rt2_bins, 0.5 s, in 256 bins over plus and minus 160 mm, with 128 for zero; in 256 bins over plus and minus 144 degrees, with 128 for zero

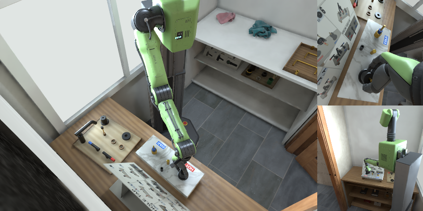R 579 -168 128, 49 15 -86, -84 -18 -51, 38, tips 16 17 125, 24 69 125, 6 71 125, -11 43 56. Camera 915 -378 1160, -59 18 -79, 33 94 -3

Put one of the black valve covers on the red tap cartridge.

0 128 128 128 128 128 128 134 124 109 131 129 135 129 128 138 130 128 128 128
